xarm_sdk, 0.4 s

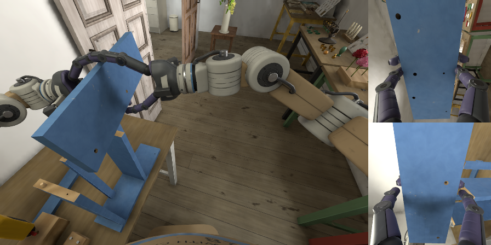R 383 142 474, 10 98 -18, -1 -18 -98, 126, tips 0 -72 146, 0 71 147. L 404 154 471, -11 -98 18, -1 -18 -98, 103, tips 0 59 146, 0 -60 147. Base. Camera 96 -1 674, 66 -2 -75, -4 -100 0
right.set_servo_cartesian([382.6, 142.5, 474.1, -100.5, -0.8, -6.0])
right.set_gripper_position(850)
right.move_thumb(0.0, -72.4, 145.8)
right.move_index(0.0, 71.3, 146.7)
left.set_servo_cartesian([404.3, 154.1, 470.8, -79.5, 0.8, 173.9])
left.set_gripper_position(691)
left.move_thumb(0.0, 59.1, 146.5)
left.move_index(0.0, -60.0, 147.4)
base.move(0.0, 0.0, 0.0)

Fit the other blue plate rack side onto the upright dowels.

right.set_servo_cartesian([382.5, 142.3, 474.2, -100.5, -0.8, -6.0])
right.set_gripper_position(742)
right.move_thumb(0.0, -63.6, 145.9)
right.move_index(0.0, 63.3, 146.9)
left.set_servo_cartesian([404.2, 153.9, 471.6, -79.5, 0.7, 173.9])
left.set_gripper_position(590)
left.move_thumb(0.0, 13.6, 140.8)
left.move_index(0.0, 5.1, 133.5)
